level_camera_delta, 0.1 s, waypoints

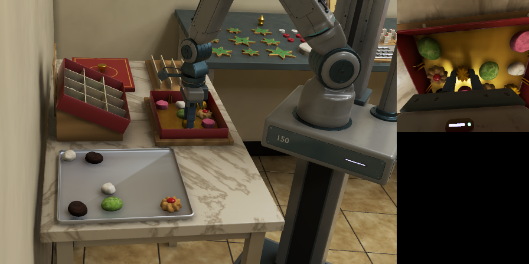R 47 751 1464, 0 100 0, -19 0 98, 32. Base. Camera 755, 5 47 88, 100 -10 0

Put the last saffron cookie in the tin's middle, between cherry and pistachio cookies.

R500499500501500500509 B501500500
